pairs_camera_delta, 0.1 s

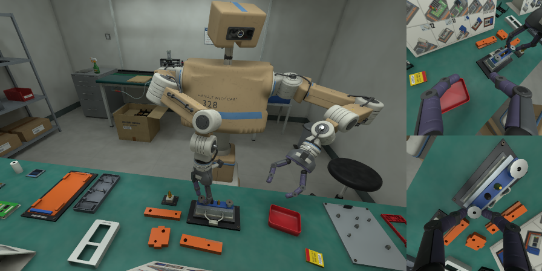R -6 227 686, -3 86 51, 53 45 -72, 27, tips 0 -22 145, 0 22 146. L 262 176 636, -62 78 3, -70 -57 42, 58, tips 0 38 146, 0 -37 147. Base. Camera 641, 3 -86 -51

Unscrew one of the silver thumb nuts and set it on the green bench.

R: position x=-1 y=+0 z=+1 rotation rx=-1.0 ry=+20.3 rz=+11.8 grip=-1 thumb thumb_x=+0 thumb_y=+0 thumb_z=+0 index index_x=+0 index_y=-2 index_z=+0 | L: position x=+0 y=+1 z=+1 rotation rx=+0.1 ry=+0.0 rz=+0.0 grip=+1 thumb thumb_x=+0 thumb_y=+0 thumb_z=+0 index index_x=+0 index_y=+0 index_z=+0
